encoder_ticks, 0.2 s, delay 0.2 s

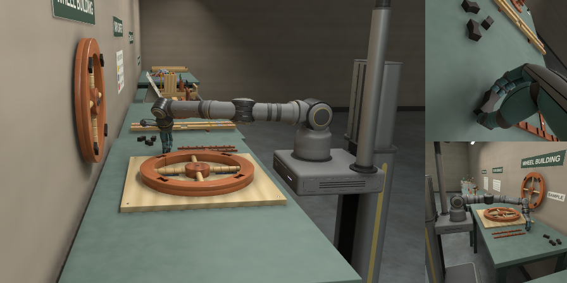R joints -5 86 -80 37 43 79 80, 588 -245 20, 0 0 -100, -28 -96 0, 37, tips 12 13 105, 18 64 106, 4 63 106. Torso joints 523. Base. Camera 610 1320 463, -13 -96 -26, -99 13 1
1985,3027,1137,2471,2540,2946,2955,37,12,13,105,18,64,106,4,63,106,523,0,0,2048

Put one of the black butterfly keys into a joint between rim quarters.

1986,3027,1138,2470,2540,2946,2955,19,16,48,92,17,39,98,3,49,101,523,0,0,2048
